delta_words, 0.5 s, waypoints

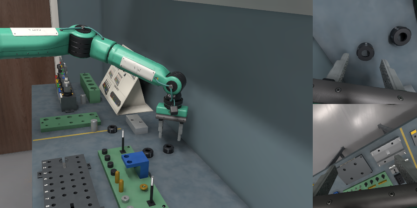R -174 234 114, 0 100 0, -3 0 100, 110. L 79 499 919, 0 100 0, -98 0 20, 60. Base. Camera 568, 2 38 93, 100 -6 0

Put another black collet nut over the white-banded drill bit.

R right 0 L left 1 down 43 away 1 tipaway 0 B500500500
